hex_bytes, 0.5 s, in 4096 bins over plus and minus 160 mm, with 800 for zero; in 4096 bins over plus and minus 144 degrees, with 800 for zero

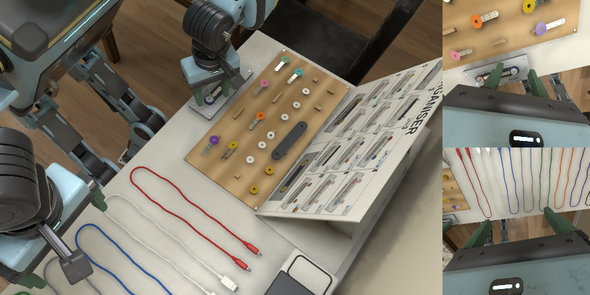R -189 541 141, 0 100 1, -53 1 -85, 110. L -3 759 526, 3 100 -3, -91 2 -40, 53. Base. Camera 813, 2 89 46, 100 -2 0

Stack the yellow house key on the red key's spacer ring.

800800800800800800000C978C588E8238C26956D1800800800
